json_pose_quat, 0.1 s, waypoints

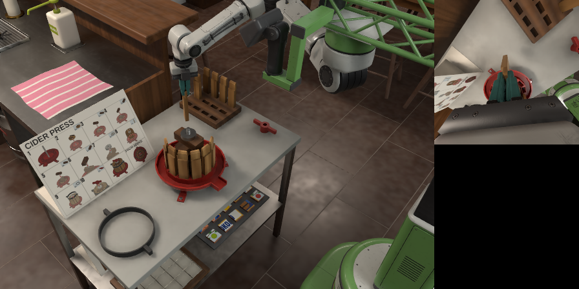R 862 146 249, 0 0 -100, -55 -84 0, 8. Base. Camera -80 1005 1172, 49 -54 -69, -74 -67 0
{"arm": {"position": [0.862, 0.146, 0.249], "rotation": [0.001, 0.958, -0.286, 0.002], "gripper": 0.008}, "base": [0.000, 0.000, 0.000]}

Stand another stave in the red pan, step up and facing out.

{"arm": {"position": [0.807, 0.277, 0.234], "rotation": [0.001, 0.894, -0.448, 0.000], "gripper": 0.000}}
